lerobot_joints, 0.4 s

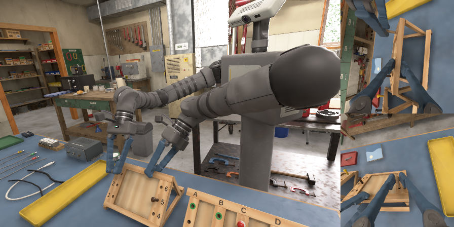R joints 70 15 -64 79 -142 84 -10, 680 50 128, 37 43 -82, 68 -73 -8, 12. L joints 101 31 -115 122 -164 91 15, 566 103 110, 68 3 -73, -64 -45 -62, 15. Camera 668 593 464, -33 -89 -30, -92 37 -8
{"right_j1.pos": 70.0, "right_j2.pos": 15.2, "right_j3.pos": -63.7, "right_j4.pos": 79.1, "right_j5.pos": -142.2, "right_j6.pos": 84.2, "right_j7.pos": -9.8, "right_grip.pos": 10, "left_j1.pos": 100.8, "left_j2.pos": 30.8, "left_j3.pos": -115.1, "left_j4.pos": 122.5, "left_j5.pos": -164.1, "left_j6.pos": 91.2, "left_j7.pos": 14.7, "left_grip.pos": 12}

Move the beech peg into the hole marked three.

{"right_j1.pos": 69.2, "right_j2.pos": 16.0, "right_j3.pos": -63.7, "right_j4.pos": 80.2, "right_j5.pos": -142.4, "right_j6.pos": 83.9, "right_j7.pos": -9.4, "right_grip.pos": 0, "left_j1.pos": 100.2, "left_j2.pos": 30.9, "left_j3.pos": -115.2, "left_j4.pos": 121.9, "left_j5.pos": -163.8, "left_j6.pos": 90.3, "left_j7.pos": 14.4, "left_grip.pos": 0}
